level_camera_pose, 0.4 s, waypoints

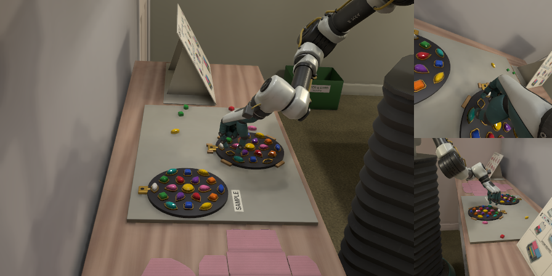R 114 652 1131, 0 100 0, -81 0 59, 15, tips 15 26 125, 15 68 125, 6 44 74, -10 40 66, -21 39 59. Base. Camera 1510, 3 49 87, 100 -6 0
R529663533500600500419500559015t500500500i500500500m500500500r500500500l500500500 B500500500

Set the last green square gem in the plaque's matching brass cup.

R501663546500600500436500577015i500499500l499500499
